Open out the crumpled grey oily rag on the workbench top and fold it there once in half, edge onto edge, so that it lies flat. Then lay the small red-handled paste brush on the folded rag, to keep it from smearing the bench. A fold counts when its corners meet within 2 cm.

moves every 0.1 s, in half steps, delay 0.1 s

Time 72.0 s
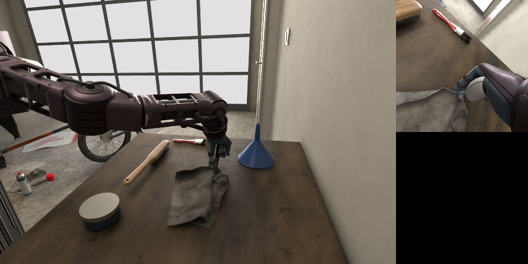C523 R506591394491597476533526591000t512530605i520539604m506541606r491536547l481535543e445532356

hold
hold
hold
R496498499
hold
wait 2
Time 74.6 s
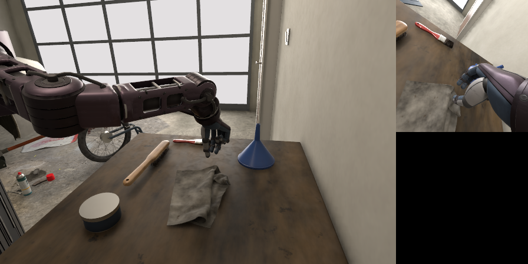C523 R503575385493599490558512581023t512522605i520557605m506557606r491534555l482533550e437525337

R470476399506540493500
R469478395503538495500
R468478394503538495500
R469478397505538495500
R469478397505540495500
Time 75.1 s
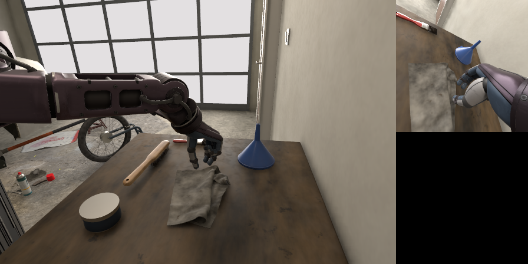C523 R496569358496600496583505556023t512522605i520557605m506557606r491534555l482533550e422512320

R471478397503540495500e436444459
R472480402503538495500e439456465
R473482412503534495500e447464474
R478486432503526497500e461468484
R485490453502518499500e477476492
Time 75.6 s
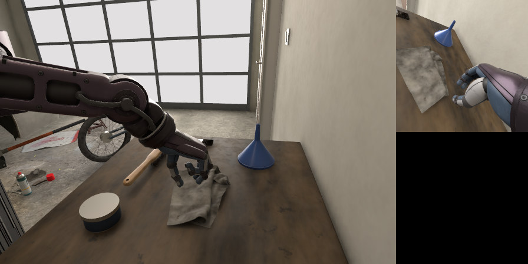C523 R490565339500600500594500533023t512522605i520557605m506557606r491534555l482533550e408501312

R493494478e487494495
Re498498499
hold
R499500504498500499500
hold
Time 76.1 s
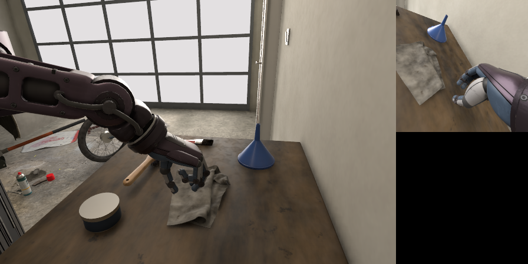C523 R490565336500600500596500529023t512522605i520557605m506557606r491534555l482533550e407499312

hold
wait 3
R501502504
hold
hold
hold
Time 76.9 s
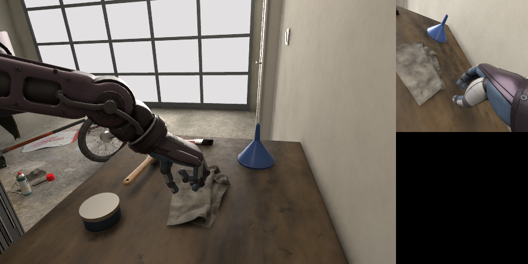C523 R490565336500600500596500529023t512522605i520557605m506557606r491534555l482533550e407499312

R504506516500506500500t500495500i500506501m500506500
R512514532500512500500
R522526557499520502500t500495500i500504500
R530536574499526502500
R537544588500532500500
